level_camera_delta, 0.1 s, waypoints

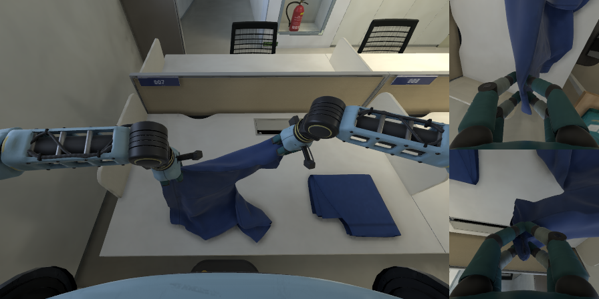R 190 485 346, -7 94 33, -97 1 -23, 0, tips 19 -2 131, 19 6 132, -19 8 130, -19 -9 130. L -149 484 256, -5 96 26, 20 26 -94, 0, tips 19 -1 129, 19 -14 134, -19 -8 133, -19 8 133. Base. Head 0 55. Camera 1572, 0 82 57, 100 0 0

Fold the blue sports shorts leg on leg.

R495513514500500500501t500529479i500458463m500464471r500537472 L495514514500500500500t500474481i500549461m500543463r500457464 E500495
